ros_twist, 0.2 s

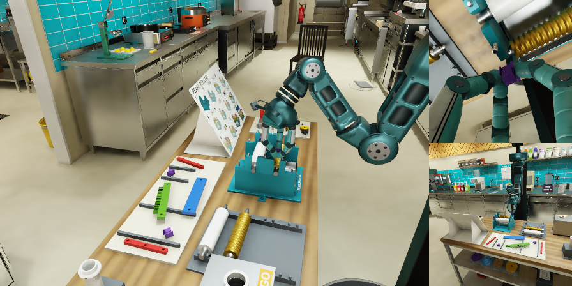R 417 -47 165, 0 0 -100, -94 -34 0, 10, tips 0 -6 152, 24 14 152, -6 4 153. Base. Camera 498 731 603, 11 -88 -47, -99 -11 -3

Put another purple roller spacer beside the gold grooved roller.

twist: {linear: {x: 0.001, y: -0.004, z: -0.013}, angular: {x: 0.04, y: -0.05, z: 0.09}}
gripper: {position: 0.000}
thumb: {thumb_x: 0.000, thumb_y: 0.000, thumb_z: 0.000}
index: {index_x: 0.000, index_y: 0.000, index_z: 0.000}
middle: {middle_x: 0.000, middle_y: 0.000, middle_z: 0.000}
cmd_vel: {linear: {x: 0.000, y: 0.000}, angular: {z: 0.00}}
